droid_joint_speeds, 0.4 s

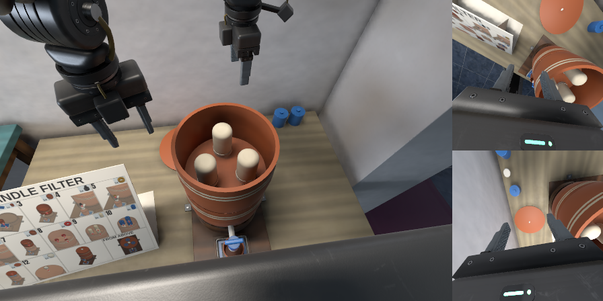R joints 123 7 -122 87 -64 30 72, 574 -102 374, 6 -1 -100, -99 -11 -6, 76. L joints 144 15 -125 131 -43 29 -137, 380 131 402, 0 0 -100, 36 -93 0, 54. Torso joints 735. Base. Head -7 57. Camera 119 -9 717, 54 -7 -84, -13 -99 0

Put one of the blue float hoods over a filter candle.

[-0.44, -0.07, -0.21, -0.56, 0.14, -0.23, -1.52, 0.31, 0.00, 0.00, 0.00, 0.01, 0.00, 0.00, 0.01, 0.51, 0.001, 0.000, 0.000, 0.000, 0.00, 0.00]
